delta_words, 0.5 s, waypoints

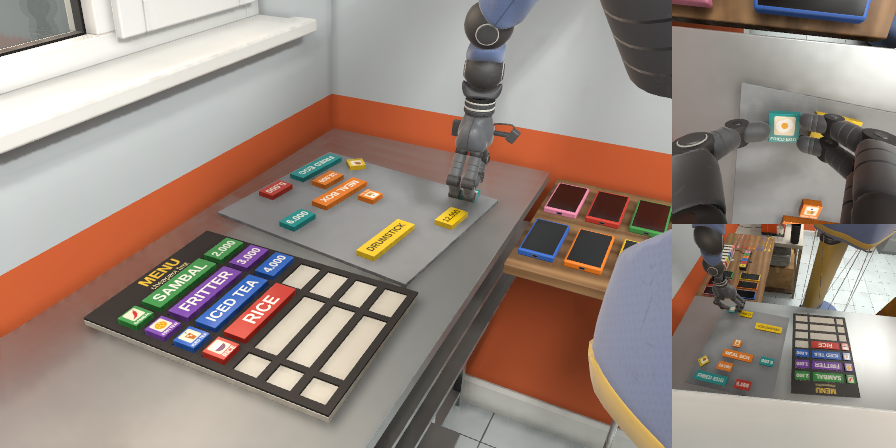R 281 619 1241, -1 100 1, -47 0 -88, 32, tips 0 -28 159, 15 27 160, -15 27 160. Base. Camera 661, 0 49 87, 100 0 0

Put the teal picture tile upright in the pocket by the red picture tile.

R left 70 up 10 near 90 tipaway 1 ccw 32 close 15t500506497i500496498m500496498 B500500500
